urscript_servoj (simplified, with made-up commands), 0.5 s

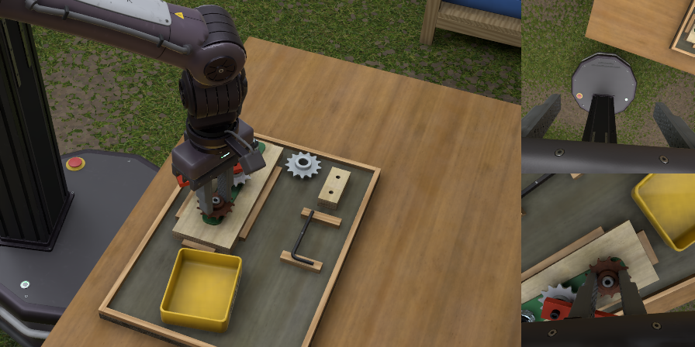R joints 86 73 -116 100 -61 -6 -26, 400 -398 62, 0 0 -100, -62 -78 0, 25. L joints 149 6 -120 127 -37 36 -148, 308 -8 314, 0 0 -100, 0 -100 0, 110. Torso joints 803. Camera 566 -1182 956, -9 68 -72, 99 14 1
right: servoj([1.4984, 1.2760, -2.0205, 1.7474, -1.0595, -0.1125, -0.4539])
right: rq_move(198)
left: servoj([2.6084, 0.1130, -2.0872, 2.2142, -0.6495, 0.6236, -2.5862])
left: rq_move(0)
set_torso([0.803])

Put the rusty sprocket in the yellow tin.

right: servoj([1.5591, 1.3302, -1.9765, 1.7979, -1.1605, -0.0989, -0.4537])
right: rq_move(255)
left: servoj([2.6087, 0.1133, -2.0866, 2.2151, -0.6496, 0.6234, -2.5855])
